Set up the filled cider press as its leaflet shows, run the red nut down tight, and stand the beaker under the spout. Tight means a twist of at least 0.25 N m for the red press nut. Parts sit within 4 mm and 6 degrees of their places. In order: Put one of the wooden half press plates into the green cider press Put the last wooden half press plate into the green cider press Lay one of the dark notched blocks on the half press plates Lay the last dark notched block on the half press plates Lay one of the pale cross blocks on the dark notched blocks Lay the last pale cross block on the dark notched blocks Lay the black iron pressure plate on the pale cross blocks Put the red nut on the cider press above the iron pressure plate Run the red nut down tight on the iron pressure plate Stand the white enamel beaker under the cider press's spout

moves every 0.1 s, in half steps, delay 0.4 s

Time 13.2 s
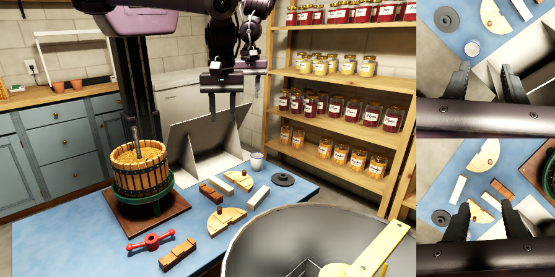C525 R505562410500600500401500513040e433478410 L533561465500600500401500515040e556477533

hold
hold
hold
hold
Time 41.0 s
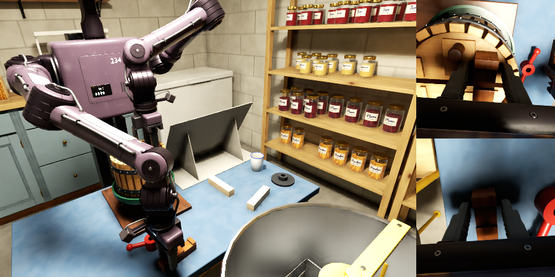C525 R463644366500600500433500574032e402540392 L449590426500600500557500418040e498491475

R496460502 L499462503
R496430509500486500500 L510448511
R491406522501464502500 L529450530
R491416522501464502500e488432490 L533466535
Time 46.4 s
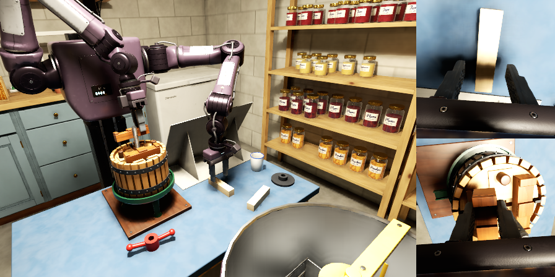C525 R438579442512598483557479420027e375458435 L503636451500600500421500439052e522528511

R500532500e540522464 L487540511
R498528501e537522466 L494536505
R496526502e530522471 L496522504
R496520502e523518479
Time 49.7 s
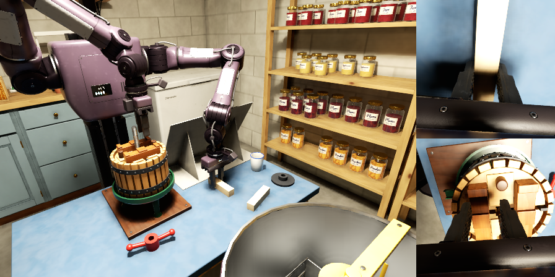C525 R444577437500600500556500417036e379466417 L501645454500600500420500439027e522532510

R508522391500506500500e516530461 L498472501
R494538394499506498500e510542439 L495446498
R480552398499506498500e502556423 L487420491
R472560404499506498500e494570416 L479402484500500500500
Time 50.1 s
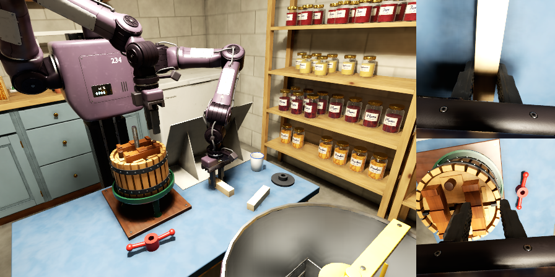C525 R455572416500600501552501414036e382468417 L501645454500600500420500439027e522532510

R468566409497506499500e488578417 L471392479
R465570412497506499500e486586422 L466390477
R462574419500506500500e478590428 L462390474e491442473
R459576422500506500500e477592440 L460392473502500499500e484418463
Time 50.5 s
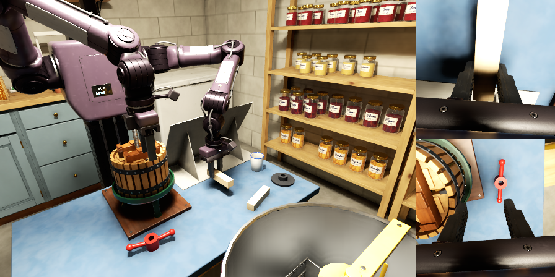C525 R453581395500600501548501412055e382475405 L499631453500600500421500439027e522527513

R460574428497506499500e481576458 L455392473503500496500e471404456
R462568438497506499500e485566470 L452394475504502496500e462400454
R471550454e490550480 L447398475504502496500e451400455
R479534470500504500500 L444400472504500496500e441402458
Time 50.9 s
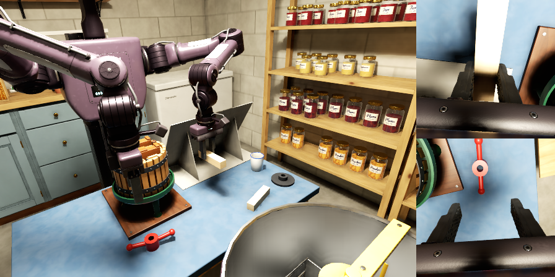C525 R445600373500600501544501410064e376498385 L491604446500600500421500439027e520512510

R489516487 L438404475504500496500e431408461
L431408474504502496500e424414464
L424416473504502496500e421428463
L419422471504502496500e426446459
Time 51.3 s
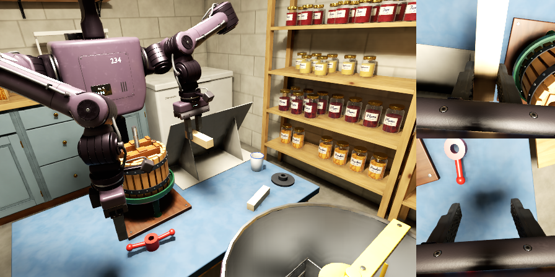C525 R439611363500600501541500409064e373508380 L481584441504600502420504440027e513495503

L410434471504502496500e418450461
R500498500 L403448472504500496500e412456459
L396466476504500494500e419474449
L392488480502502495500e428490440
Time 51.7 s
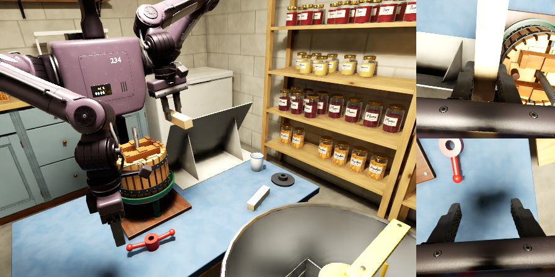C525 R438612362500600501540501408064e373509380 L463562434509599506420511441027e493473494

L396520485503502496500e437506431
L409550492504502496500e445522427
L441574503e467532434
L472584512501500497500
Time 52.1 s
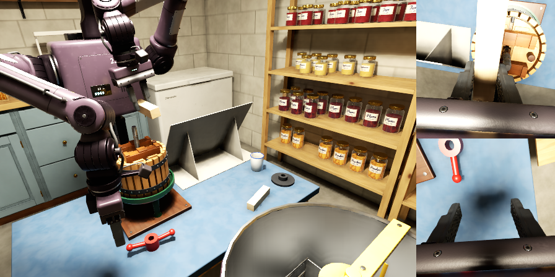C525 R438612362500600501540501408064e373509380 L441555428513599509420516442027e474466483

L496570515
L509548513500500500500
L509522509
hold
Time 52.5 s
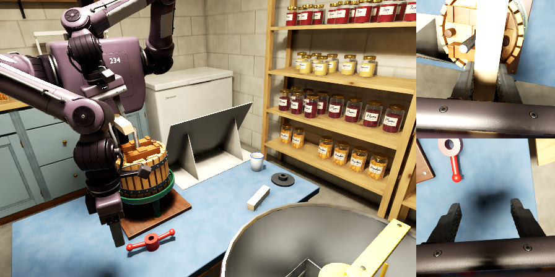C525 R438612362500600501540501408064e373509380 L426570427517598512420521443027e466472469

L499498503
hold
hold
hold
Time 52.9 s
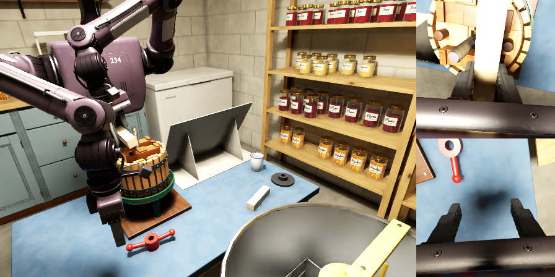C525 R438612362500600501540501408064e373509380 L427576429517598512420521443027e467475466

R502498504 L503500505
R503498505 L504500504
hold
hold
hold
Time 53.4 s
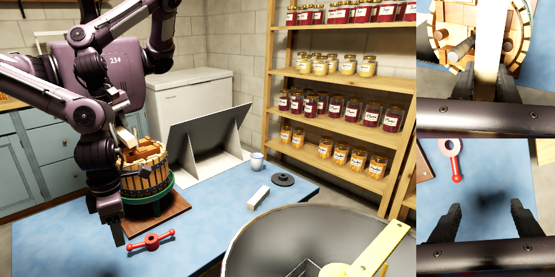C525 R438612362500600501540501408064e373509380 L427576429517598512420521443027e467475466

L503512505500502500500
L504526507500504500500
L503526505
L501520502
L499514503498500501500
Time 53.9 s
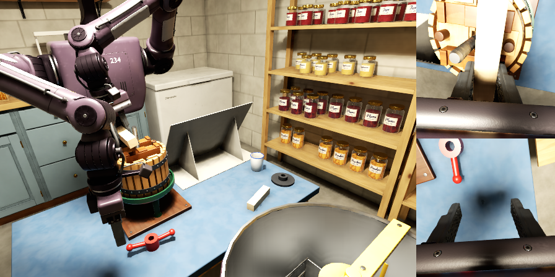C525 R438612362500600501540501408064e373509380 L428576429517598512420521443027e468475467

L499506503497500504500
L499502503494500510500
L500502504489500514500
R502498504 L502502504488500517500
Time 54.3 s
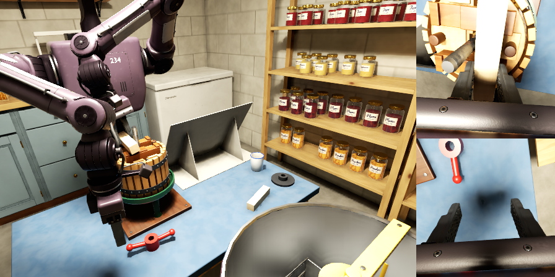C525 R438612362500600501540501408064e373509380 L428582429517598512419521445027e468477464

L502504504488500517500
L502504504491500513500
L500502504494500510500
L499500503
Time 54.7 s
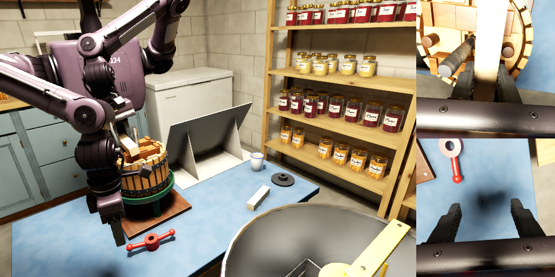C525 R438612362500600501540501408064e373509380 L428583429509599506418511444027e477479467

L499500503
hold
hold
L499500503500500500514
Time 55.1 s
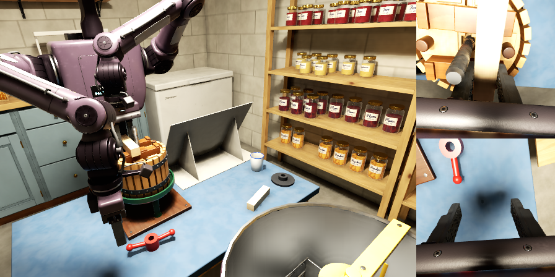C525 R438612362500600501540501408064e373509380 L428584429500600500418500443027e483481469

L499500503500500500508
hold
hold
hold
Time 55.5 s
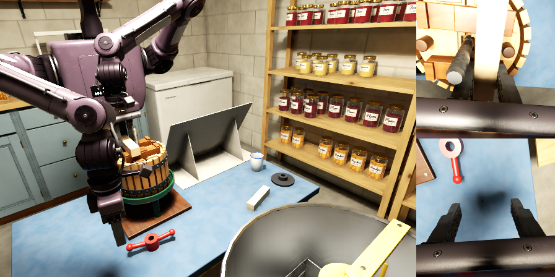C525 R438612362500600501540501408064e373509380 L428584429500600500418500443027e483481469

hold
hold
hold
L501486502e498490510
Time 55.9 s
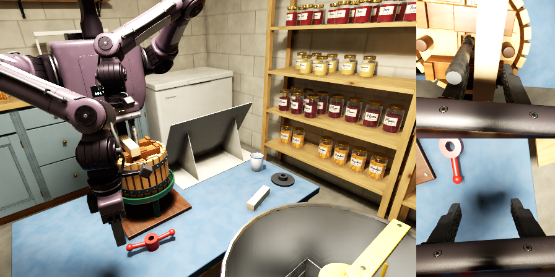C525 R438612362500600501540501408064e373509380 L428584429500600500418500443035e483481469

L501462502
L507442519500504500500
L519434547500514500500
L542440566500522500500
L569454571500528500500
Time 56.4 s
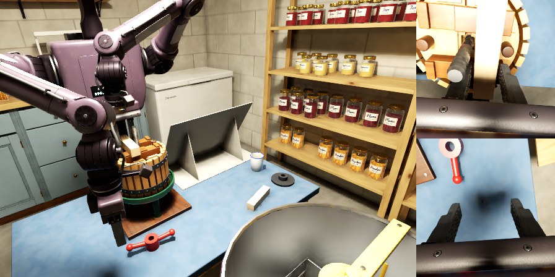C525 R438612362500600501540501408064e373509380 L428581429500600500418500443035e483478472

L589476558500530500500e555500602
L605500535502530499500e547512586
L609520513502530499517e540522558
L609536495502530499500e535528534
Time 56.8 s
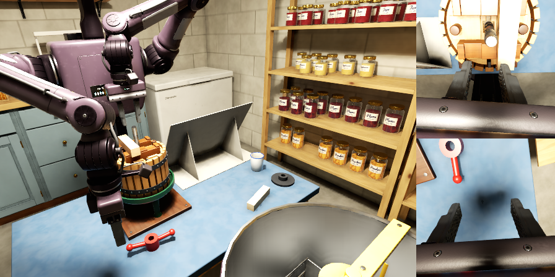C525 R438612362500600501540501408064e373509380 L435569439500600499411500454035e489474484

L605548486502532499500e528528515
L602556480499532498500e526530503
L598560476499530498500e535546489
L595564475499530498500e539558480
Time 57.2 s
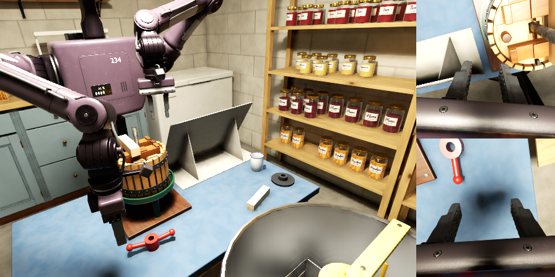C525 R438612362500600501540500408064e373509380 L458570445499600500403499476035e500477504

L594570473499530498500e538564479
L592574474501530497500e533564477
L589576476501530497500e528566475
L586576475499530498500e526570476
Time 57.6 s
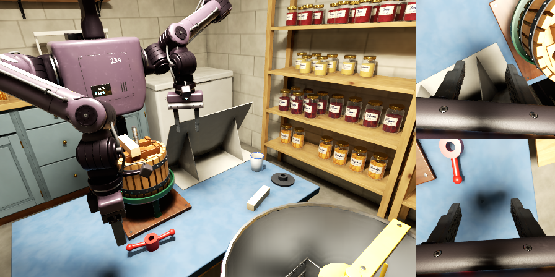C525 R438612362500600501540500408064e373509380 L480582440499600500400499499052e507485506

L582580477499532498500e521566474
L581582478499532498500e514566470
L581584478498530496500e511572468
L579586479498530496500e504566464
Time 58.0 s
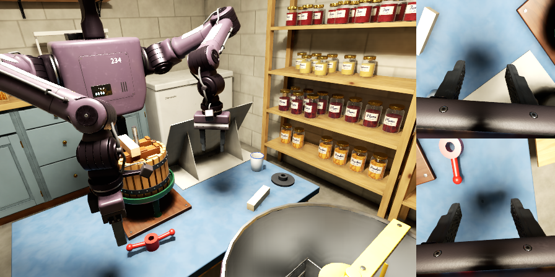C525 R438612362500600501540500408064e373509380 L500599434499600501403499522052e514499502

L575586480499530498500e498558461
L570580483499528498500e495558458
L556568488499522498500
L538550492499516498500
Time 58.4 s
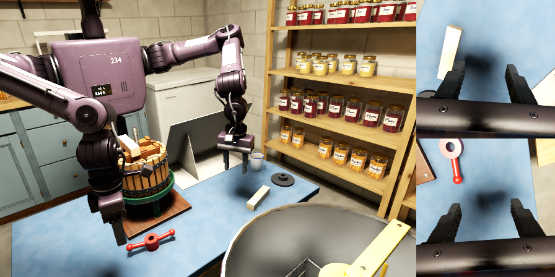C525 R439612362500600500540500408064e373509380 L521619428499600500412499547052e518517495

L521530496
L508510498499504498500
hold
hold
